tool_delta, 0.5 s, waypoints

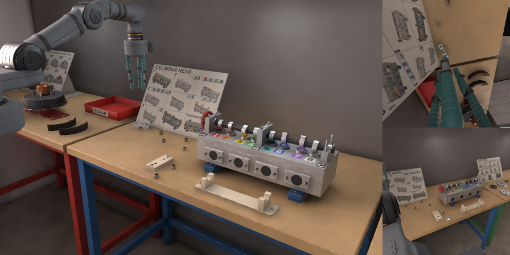R -234 338 1466, 1 100 0, -9 0 -100, 40. Base. Camera 1359, 0 34 94, 100 0 0

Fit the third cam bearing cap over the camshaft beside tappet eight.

R503498575500499445500 B500500500
